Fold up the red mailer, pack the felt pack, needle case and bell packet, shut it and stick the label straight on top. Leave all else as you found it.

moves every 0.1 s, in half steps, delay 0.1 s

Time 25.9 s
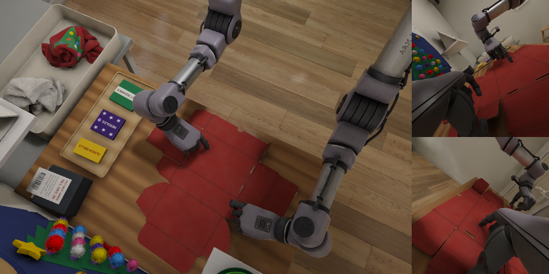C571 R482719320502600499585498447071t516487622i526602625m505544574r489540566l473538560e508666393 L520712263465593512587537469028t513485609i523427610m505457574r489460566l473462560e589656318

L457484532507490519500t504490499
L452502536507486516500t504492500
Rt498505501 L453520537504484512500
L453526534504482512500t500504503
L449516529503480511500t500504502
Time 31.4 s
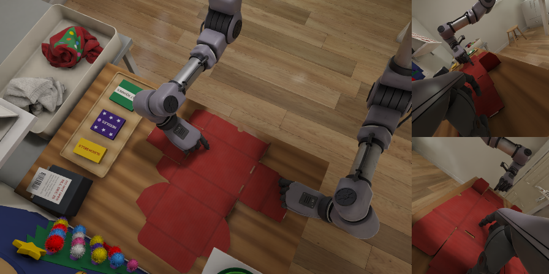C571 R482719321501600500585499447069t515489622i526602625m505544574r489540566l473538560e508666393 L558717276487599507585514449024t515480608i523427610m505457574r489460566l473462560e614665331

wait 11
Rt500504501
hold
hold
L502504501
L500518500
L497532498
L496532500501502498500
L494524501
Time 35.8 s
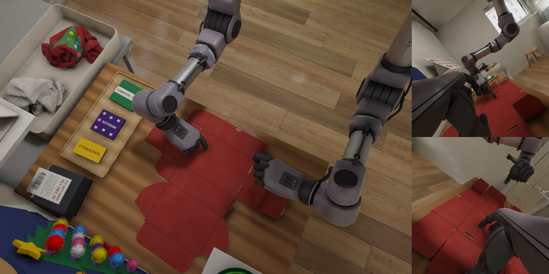C571 R482719320501600499585499447066t515491623i525599626m505544574r489540566l473538560e508666393 L535692290460589524576547454023t516480609i523427610m505457574r489460566l473462560e609667334

Rt502502501 L554480470488500481500
L535488482492500486500
hold
hold
hold
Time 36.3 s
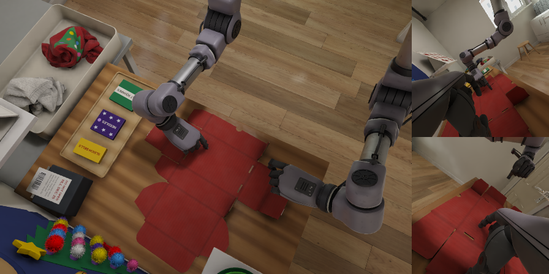C571 R482719320502600499585498448066t515490623i525598626m505544574r489540566l473538560e508666393 L544689284470594518580535451024t516481609i523427610m505457574r489460566l473462560e615664330

Rt502502500
hold
hold
Rt502503501 L503502502
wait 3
Rt502502500
hold
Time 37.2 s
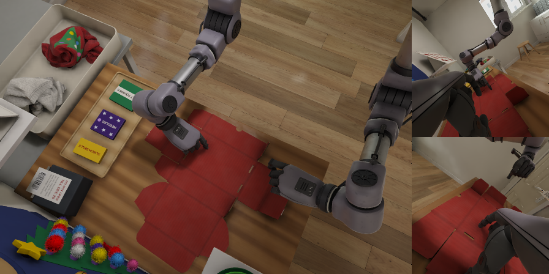C571 R482719320502600499585498448066t515490623i525598626m505544574r489540566l473538560e508666393 L544689284470594518580535451024t516481609i523427610m505457574r489460566l473462560e615664330

Rt503502500
Rt503503501
hold
hold
Rt503503501
Rt503502501
Rt503501500
hold
Rt503502500
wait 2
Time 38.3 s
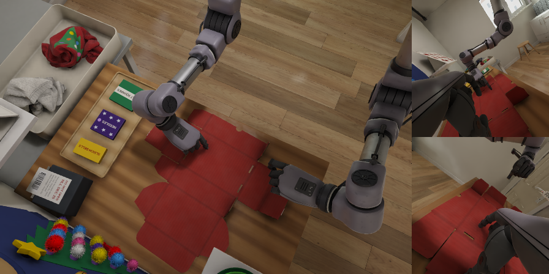C571 R482719320502600499585498448066t515490623i525599626m505544574r489540566l473538560e508666393 L544689284470594518580535451024t516481609i523427610m505457574r489460566l473462560e615664330

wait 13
L531524484498500496500
L557548469496500491500
L561562467493500489500
L540568478493500489500
L526582488491500485500
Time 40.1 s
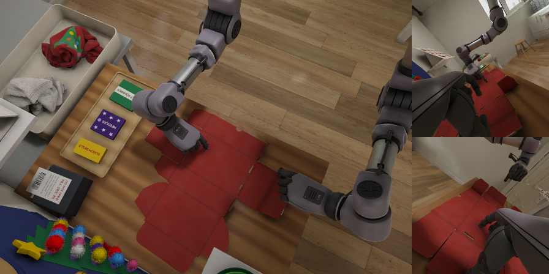C571 R482719320502600499585498448066t516490623i525599626m505544574r489540566l473538560e508666393 L552697278475595515581530450024t516481609i523427610m505457574r489460566l473462560e619663327

Rt502502501 L515582495490500482500
L506554501492500486500
hold
hold
hold
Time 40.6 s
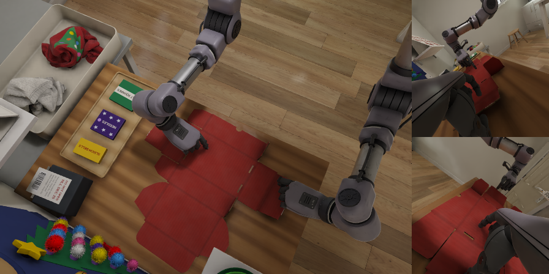C571 R482719320502600499585498448066t516490623i525598626m505544574r489540566l473538560e508666393 L556712276485598509584518449024t516481609i523427610m505457574r489460566l473462560e614664330

hold
hold
Rt501502500
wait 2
L501510503502500504500
L497518505505500508500
R503524507 L494518506505500510500
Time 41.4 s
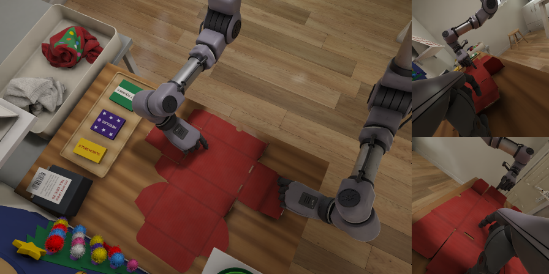C571 R482719320501600499585498448066t516490623i525599626m505544574r489540566l473538560e508666393 L555714276483598510584519449024t516481609i523427610m505457574r489460566l473462560e614664330

L493512507505500510500
L493506507505500508500
L492502509
L489498510501500503500
L486496510502500504500
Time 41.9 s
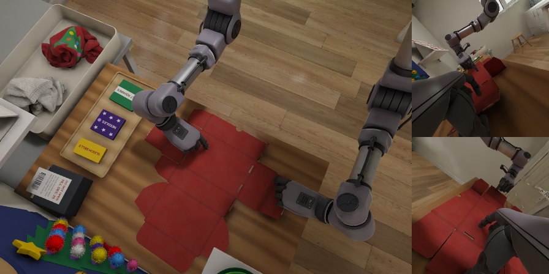C571 R482719320502600499585498448066t516490623i525599626m505544574r489540566l473538560e508666393 L552715278477596514582526450024t516481609i523427610m505457574r489460566l473462560e613664329

L489490510506500509500
L492484509511500516500
L494480506512500522500
L493480507511500521500
Rt500502501 L486478510508500514500
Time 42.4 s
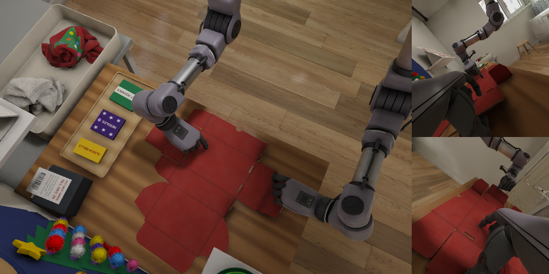C571 R482719320502600499585498448066t516490623i525599626m505544574r489540566l473538560e508666393 L549712280466592521578540452024t516481609i523427610m505457574r489460566l473462560e615664328

L478476517506500509500t500499499
L474478519504500505500
R502526508 L473478521502500504500
Rt500502500 L473472521502500504500
L471464520502500504500
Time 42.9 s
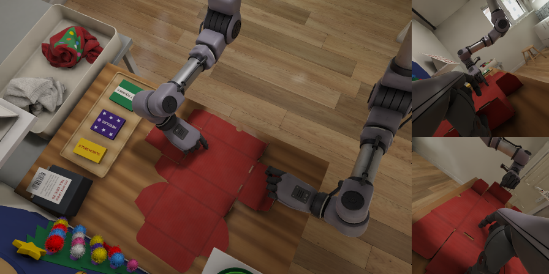C571 R482719320502600499585498448066t516490623i525598626m505544574r489540566l473538560e508666393 L543705284460588524575547454024t516481608i523427610m505457574r489460566l473462560e614665330

L467458522504500505500
Rt500503501 L464458525
Rt500502500 L460464527t500498500
L463470526
L497476505497500493500
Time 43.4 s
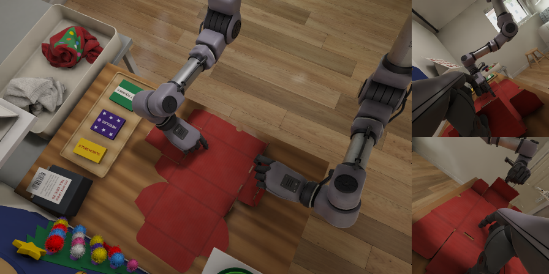C571 R482719320502600499585498448066t516490623i525598626m505544574r489540566l473538560e508666393 L533695290458587526574549455024t516481608i523427610m505457574r489460566l473462560e610666334

L538476481494500487500
L558478468488500481500
L554480470487500480500t500499501
L532488482492500486500t500500501
Lt500501500
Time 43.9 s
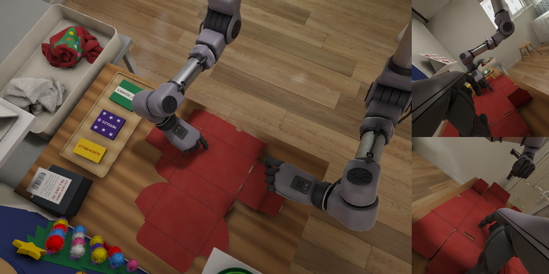C571 R482719320502600499585498448066t516490622i525599626m505544574r489540566l473538560e508666393 L542690285469594518580535451023t516479608i523427610m505457574r489460566l473462560e613665331

Rt499502501
hold
hold
hold
hold
hold
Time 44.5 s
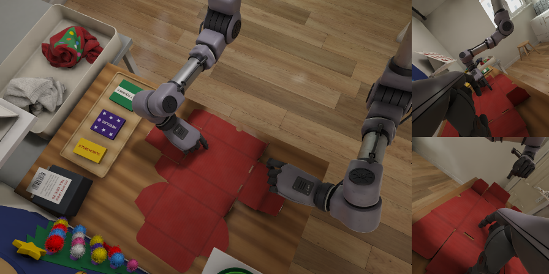C571 R482719320502600499585498447066t515490623i525598626m505544574r489540566l473538560e508666393 L543689284470594518580535451024t516480608i523427610m505457574r489460566l473462560e613665330

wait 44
Lt500501501i500498502m500500501
Lt500506508i501491510m500499513r500501506l500501501
Lt499517515i502479515m500485535r501500526l501503516
Lt500525514i502473512m500455547r499474550l498487540
Lt500525507i502478504m500446536r495437548l491453546
Lm500454516r495435528l486433525
Rt500502500 Lm500475502r497464507l489449503
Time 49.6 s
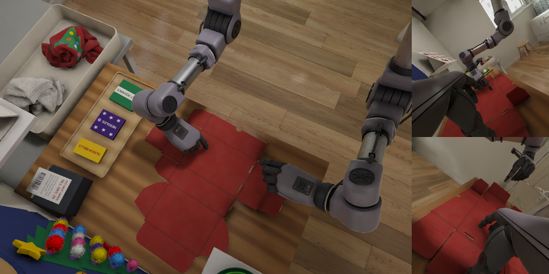C571 R482719320502600499585498447066t515490623i525598626m505544574r489540566l473538560e508666393 L543689284471594518580535451082t515505624i526397625m505419623r488437617l471451601e613665330

Lm500489500r499485498l495478495
Lt500501500l499494497
Rt500503501 Lt500501500m500498500
hold
hold
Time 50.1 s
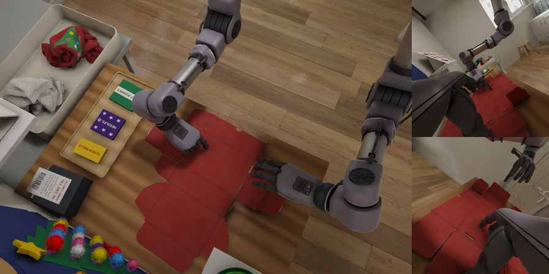C571 R482719320502600499585498447066t515490623i525599626m505544574r489540566l473538560e508666393 L543689284470594518580535451096t515512623i526394624m505394626r484394622l461400605e613665330

hold
R496488510500504500500t499505502i499492502 L488502509498500496500t500499500i500503501m500501500l500502501
R490452513497506498500t500510502i500495500 L474504515495500492500t500496501i499507501m500504499r500504500l501504502
R480432509494506494500t500512501i500497499 L464506520495498490500t500493501i499510501m500508500r501507500l501505502
R480442502494506494500t500511497i500497498 L466510517493498489500t500491501i499505500m500510500r501510500l501504502
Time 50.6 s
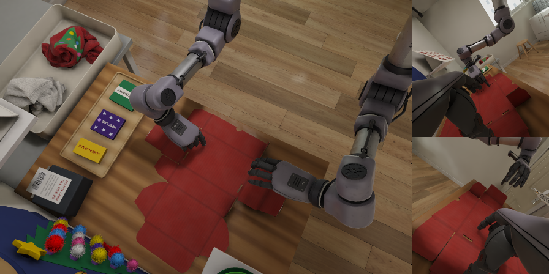C571 R481713322503600498584496445056t515497625i525592627m505544574r489540566l473538560e507667395 L539690286474595516581531451096t515510624i525400626m505396625r484396622l462404606e609666332

R484468499496506495500t500509493i500494494 L472514515493498489500i500504500m500505500r500504500
R484488499498506496500t500508489i499491490 L473516516495500490500t500495500i500503500m500505500r500504500
R480500495499506497500t500509487i499491487 L475520513495500490500t500496501m500501500r500504500
R477502491499506497500t500509490i499491489 L478520510493500489500t500486501i499508501m500504500
R477502488498506499500t500504494i500497493 L483522508493498489500t500499500i500499500m500501500r500501500
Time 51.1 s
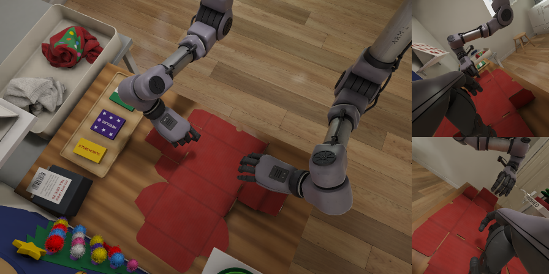C571 R476707321507600495580492441033t515513612i524580614m505544574r489540566l473538560e501667397 L533694290483598510584520450079t515500625i525407626m505405625r485406622l462407608e595667340

R477504488498506499500t500504498i500497497 L488524509495498490500t500493500i500503500m500502500r500501500
R476506482498506499500t500503499i500497499 L490530508495500490500t500506499i500497499
R474506477497506498500t501510498i500494498m500500499r500500498l500500499 L491536506494500491500
R473508476497506498500t500502500i500499500m500500501r500500499 L494544506494500491500
R473512476499506497500t500502500i500497500m500499500 L497550505495500490500
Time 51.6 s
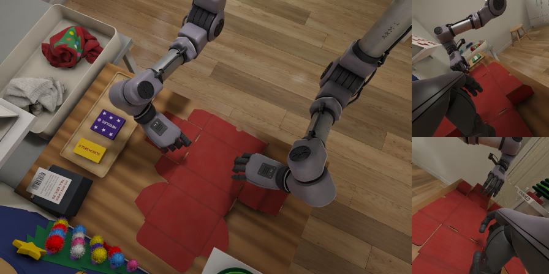C571 R469708317508599493577489437021t516522608i523573609m505544574r489540565l473538559e495666395 L530701292491599505586510450076t515498625i525407625m505407625r485407622l462407608e586667346

R471514470499506497500t499496501i500501501m500500501r500500501 L497554505495500490500
R471514468498506499500l500500501 L496552502494500491500t500501500
R470518465498506499500t500498500 L498550503495500492500
R468522464498506499500 L498544503
R464526459498506499500 L497542501
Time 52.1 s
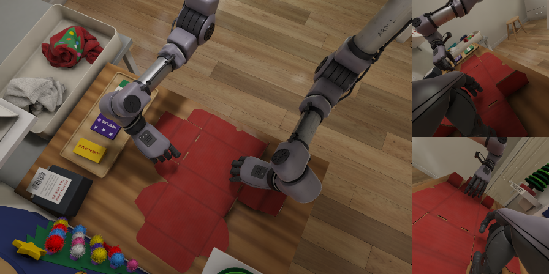C571 R462712309510599492573487433024t515520608i523573610m505543575r489540566l473537560e488661389 L530715293499600501586501450078t515500624i525407625m505407625r485407622l462407608e583666349

R466526460497506501500 L498540499498500499500
R481518474497504501500 L500524500
R494508491 Lt498498500m500499501r500499500
hold
L505520503t496497500
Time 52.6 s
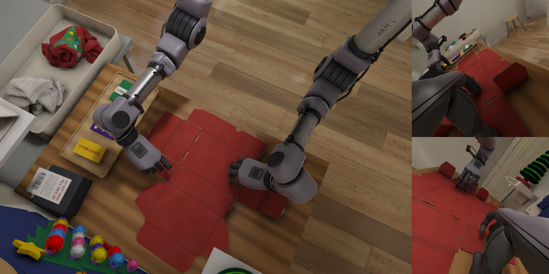C571 R456716302510599490571486431024t515520608i523573610m505543575r489540566l473538560e482655381 L529719292499600500586501450080t517502624i525407625m505407624r485407622l462407608e582666349

R501502503
R502518501 Lt495496501m500499502
R502534501
R503536499 Li500501501m500498502
R503524499 Lt494496500
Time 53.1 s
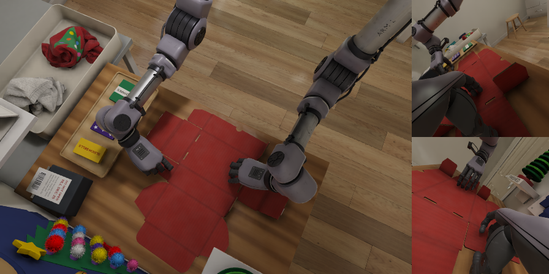C571 R457721302510599490571486431024t515520608i523573610m505543575r489540566l473538560e482655380 L529719292499600500587500450079t517501625i525407625m505407624r485406622l462407608e582666349

R506512499 Lt494496500
R509508496 Lm500498502
R514506497 Lt495495500
R514504497499502497500t499500501 Li500500499m500498502
R510496499492502490500
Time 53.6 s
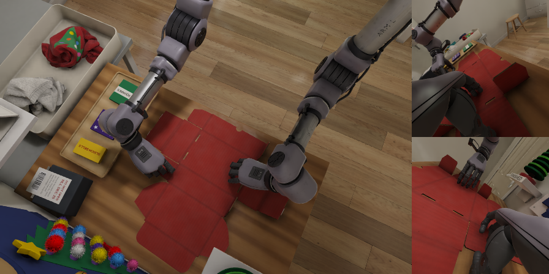C571 R458722301509599490571487431024t516520607i523573610m505543575r489540566l473538560e483654379 L529718292499600500586501450078t514500624i525407626m505407625r485406622l462407608e583666349

R506488501484500483500t500500502 Lm500498502
R505478503480500478500t500501501
R504470500482500479500 Lm500497502
R508466498484500483500 Lt499496501
R516464493488500485500t502504499 Lt500496501
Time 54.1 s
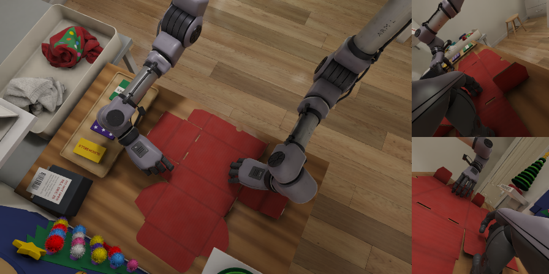C571 R459717300523595477568468434027t514516610i523573610m505543575r489540566l473538560e480655383 L529718292499600500586501450078t512500624i525407625m505407625r485406622l462407608e583666349

R523464489490500486500t502505499 Lt501496501
R531464484490502489500t502506498 Lm500496502
R538472481489506488500t502507499 Lm500495502
R543482477489510488500t502507499 Lt501495500
R546500475491514488500t502506501 Lt502495500m500494502
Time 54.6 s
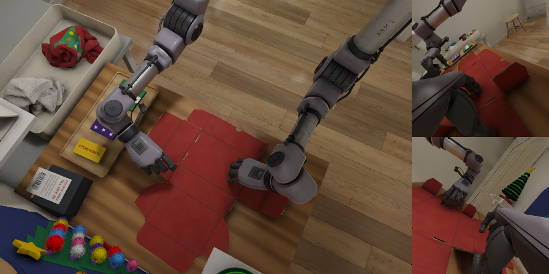C571 R464707297530590468563456436025t515519607i523573610m505543575r489540566l473538560e481657386 L529718292498600500586501449078t513500624i525407625m505408625r485406622l462407608e583666349

R552516473492516490500
R553528472491518492500 Lt502494501m500494502
R550520470491518492500t499497502 Lt503496501m500495502
R544524471495518497500t499497501
R538534477498516499500
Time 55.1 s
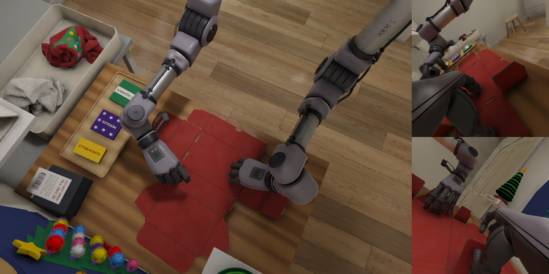C571 R476710288531585457549447431021t517522609i523573610m505543575r489540566l473538560e490661388 L529718292498600500586501449077t513498624i525407625m505406626r485406622l462407608e583666349

R528536485500512500500t499498500 Lt503497501
R513528494t499498500 Lt504497501
R506516499 Lt504498500
R498502503 Lt504498500
R488476511503496502500 Lm500495501
